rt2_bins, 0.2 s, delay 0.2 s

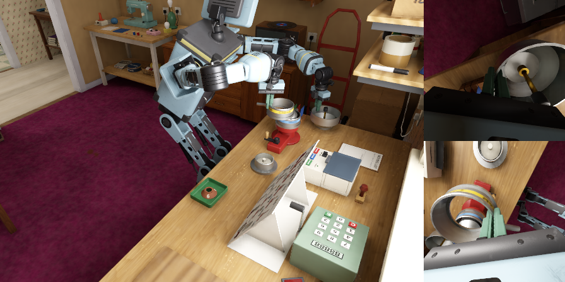R 462 -174 1004, -1 -1 -100, -91 -41 1, 2. L 637 209 830, 0 0 -100, 73 -68 0, 4. Base. Camera 790 -1383 1687, -38 72 -58, 90 44 -3

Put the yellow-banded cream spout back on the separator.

0 133 161 130 128 128 129 254 128 128 128 128 128 128 255 128 128 128
